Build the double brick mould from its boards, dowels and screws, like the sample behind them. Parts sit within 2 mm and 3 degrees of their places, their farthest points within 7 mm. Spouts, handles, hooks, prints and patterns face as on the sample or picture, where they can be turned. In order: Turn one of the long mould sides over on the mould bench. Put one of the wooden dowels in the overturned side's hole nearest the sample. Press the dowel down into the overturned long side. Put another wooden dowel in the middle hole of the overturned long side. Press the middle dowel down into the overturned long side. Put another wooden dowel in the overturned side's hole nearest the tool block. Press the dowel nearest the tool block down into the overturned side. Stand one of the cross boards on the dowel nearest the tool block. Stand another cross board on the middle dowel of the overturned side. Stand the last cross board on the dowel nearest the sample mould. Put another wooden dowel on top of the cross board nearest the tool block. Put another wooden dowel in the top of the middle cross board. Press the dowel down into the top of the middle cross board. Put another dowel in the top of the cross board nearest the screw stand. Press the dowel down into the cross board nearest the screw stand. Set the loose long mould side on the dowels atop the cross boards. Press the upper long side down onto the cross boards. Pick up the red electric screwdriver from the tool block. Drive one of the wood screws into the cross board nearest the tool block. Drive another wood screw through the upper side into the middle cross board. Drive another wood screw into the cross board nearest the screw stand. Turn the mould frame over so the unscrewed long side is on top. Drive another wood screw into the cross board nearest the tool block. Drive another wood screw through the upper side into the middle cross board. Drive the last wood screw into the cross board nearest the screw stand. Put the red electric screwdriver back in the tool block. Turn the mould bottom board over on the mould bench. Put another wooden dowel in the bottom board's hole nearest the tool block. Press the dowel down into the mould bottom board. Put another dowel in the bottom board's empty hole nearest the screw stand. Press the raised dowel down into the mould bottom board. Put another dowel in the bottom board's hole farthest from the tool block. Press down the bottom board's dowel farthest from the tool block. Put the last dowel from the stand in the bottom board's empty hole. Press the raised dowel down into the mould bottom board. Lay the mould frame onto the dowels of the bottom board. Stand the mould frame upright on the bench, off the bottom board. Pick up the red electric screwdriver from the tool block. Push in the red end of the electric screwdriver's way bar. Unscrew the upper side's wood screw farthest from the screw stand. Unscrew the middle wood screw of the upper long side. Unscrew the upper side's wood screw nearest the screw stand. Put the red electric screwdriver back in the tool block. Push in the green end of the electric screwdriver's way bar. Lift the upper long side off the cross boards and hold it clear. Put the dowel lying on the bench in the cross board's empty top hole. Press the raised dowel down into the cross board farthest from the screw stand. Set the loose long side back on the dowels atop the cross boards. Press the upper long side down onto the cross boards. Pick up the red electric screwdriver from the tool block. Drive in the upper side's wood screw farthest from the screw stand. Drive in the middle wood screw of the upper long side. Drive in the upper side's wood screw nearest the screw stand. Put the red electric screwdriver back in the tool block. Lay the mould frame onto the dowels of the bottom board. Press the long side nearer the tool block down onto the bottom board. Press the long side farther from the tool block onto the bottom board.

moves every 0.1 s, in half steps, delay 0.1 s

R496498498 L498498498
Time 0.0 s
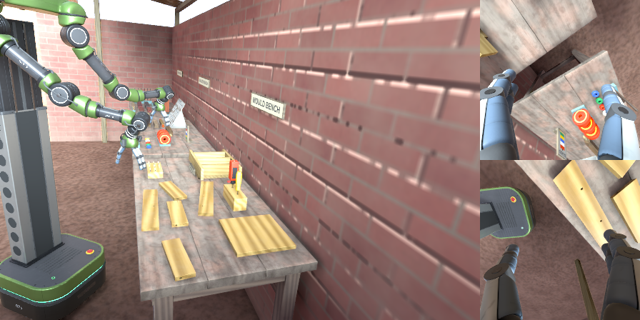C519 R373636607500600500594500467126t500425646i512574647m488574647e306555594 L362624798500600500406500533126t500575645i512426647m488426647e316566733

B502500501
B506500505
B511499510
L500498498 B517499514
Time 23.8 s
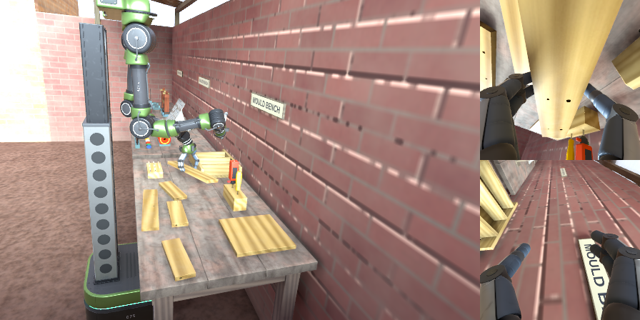C519 R484588657512499599500400499094t500444646i512555647m488555647e392585596 L438660663507596472575514565068t500542644i512457646m488457646e344584705

L566550422525516490500
L559562440514510493500
L538558464
L517536485502502498500
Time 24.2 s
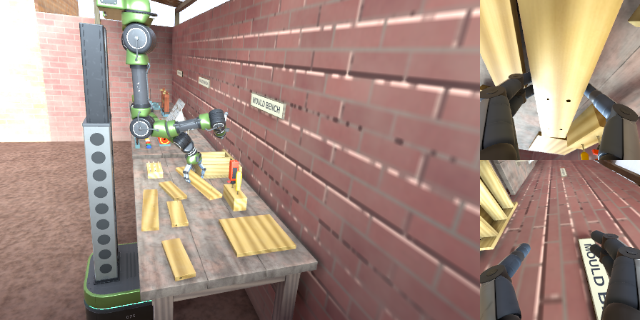C519 R484588657512499599500400499094t500444646i512555647m488555647e392585596 L450670651510599486581500559068t500542644i512457646m488457646e362585696

hold
L496500502
hold
hold
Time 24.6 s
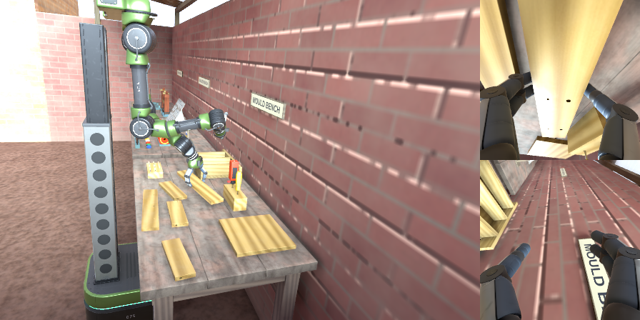C519 R484588657512499599500400499094t500444646i512555647m488555647e392585596 L451674650510599487581499558068t500542644i512457646m488457646e366584692

hold
hold
R496498502 L500496502
hold
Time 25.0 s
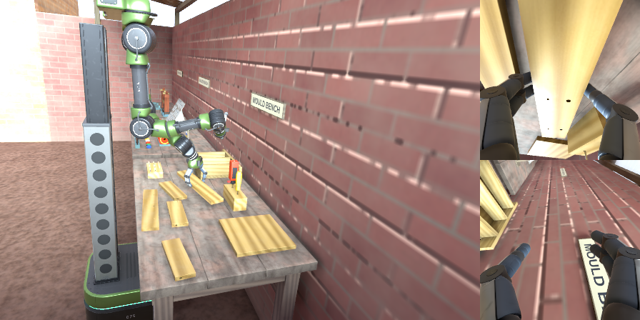C519 R484588657512499599500400499094t500444646i512555647m488555647e392585596 L451674650510599487581500558068t500542644i512457646m488457646e366584692

hold
hold
hold
L498514502494500498500
L496534502490498495500
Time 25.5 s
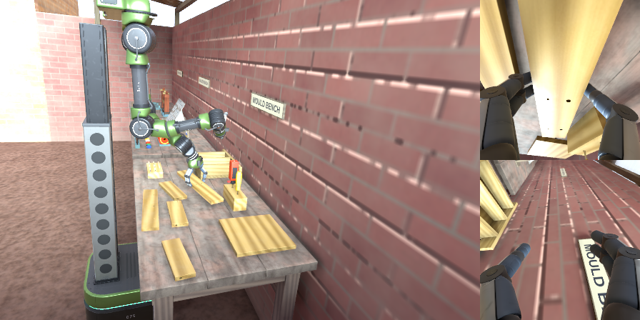C519 R484588657512499599500400499094t500444646i512555647m488555647e392585596 L451674650510599486581500558068t500542644i512457646m488457646e366584692

L496546502488498495500
L496546500
L498538500
L498530500
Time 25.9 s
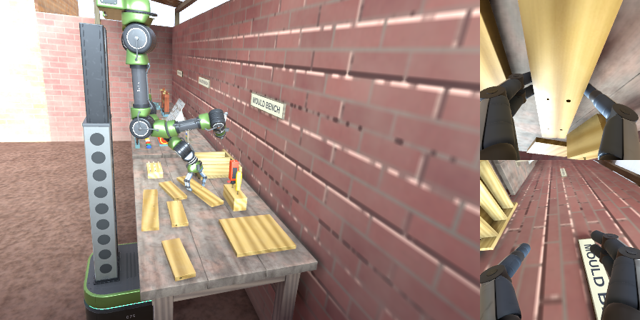C519 R484588657512499599500400499094t500444646i512555647m488555647e392585596 L451682650512597481581501559068t500542644i512457646m488457646e367584692

L498516500
hold
hold
R500500500 L496508502
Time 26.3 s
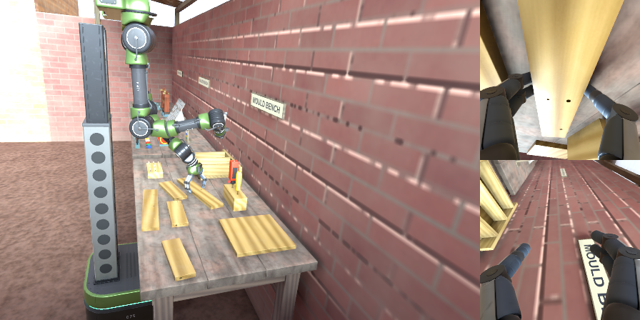C519 R484588657512499599500400499094t500444646i512555647m488555647e392585596 L451684650511597480581502559068t500542644i512457645m488457646e369583691

hold
L500500500500500500500
hold
hold
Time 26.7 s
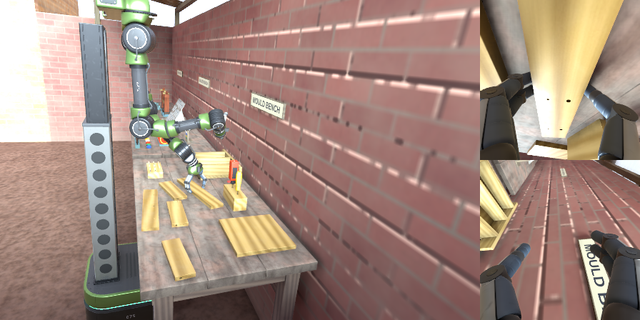C519 R484588657512499599500400499094t500444646i512555647m488555647e392585596 L451684650511597480581503559068t500542644i512457646m488457646e369583691

hold
hold
L498498500500500500500
hold
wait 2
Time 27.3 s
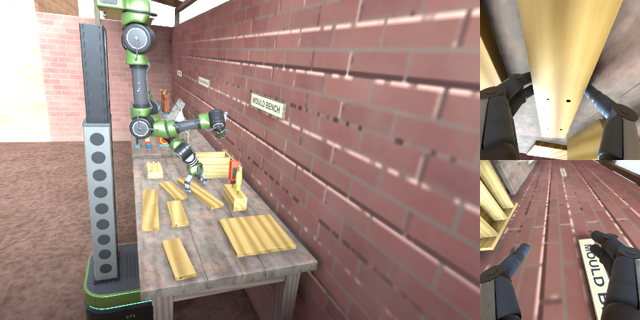C519 R484588657512499599500400499094t500444646i512555647m488555647e392585596 L451684650510598480581503559068t500542644i512457646m488457646e370583691

Lt500472494i500524497m500524496
Lt500490499i500508500m500508500
Lt500501500i500499500m500499500
Lt500502500i500498500m500498500
Lt500503500i500497500m500497500
Lt500503500i500496500m500496500
Lt500511500i500491500m500491500
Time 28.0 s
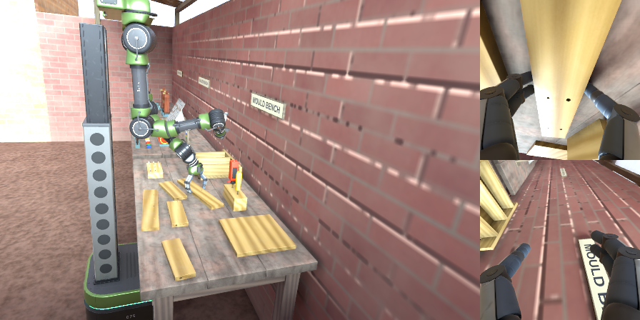C519 R484588657512499599500400499094t500444646i512555647m488555647e392585596 L451684650510597480581503559074t500545644i512454646m488454646e370583691

Lt500509501i500493501m500493500
Li500496501m500496500
hold
hold
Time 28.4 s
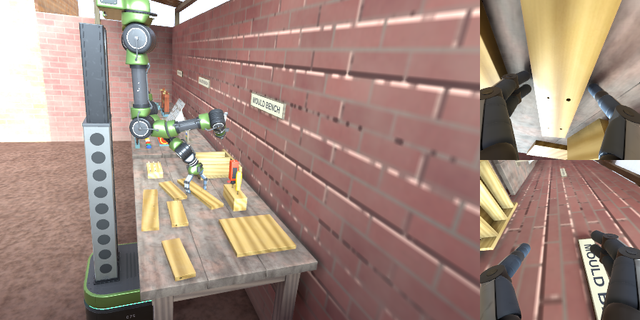C519 R484588657512499599500400499094t500444646i512555647m488555647e392585596 L451684650511597480581503559091t500555645i512447647m488447647e369583691

hold
Lt500499500
L496488502500500496500
L494474502
L494454502500500496500
L496442502
L496452502
